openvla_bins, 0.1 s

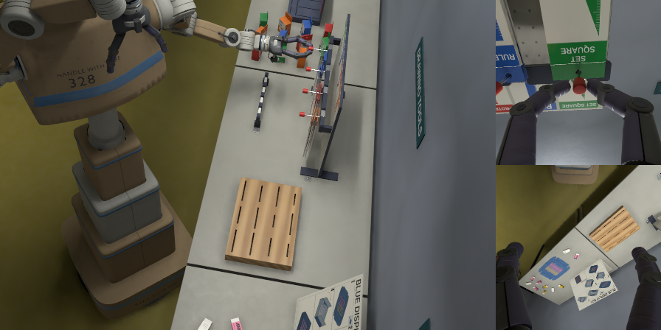R -274 -268 1421, -2 64 77, 84 -41 36, 126, tips 0 -74 146, 0 74 147. L 225 -431 2116, 99 13 -4, 13 -81 58, 18, tips 0 18 145, 0 -17 146. Base. Camera 1729, 7 -57 -82

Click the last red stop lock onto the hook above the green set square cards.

128 128 128 128 128 128 255 128 128 128 128 128 128 124 127 128 128 128 129 41 128 128 128 128 128 128 128 128 128
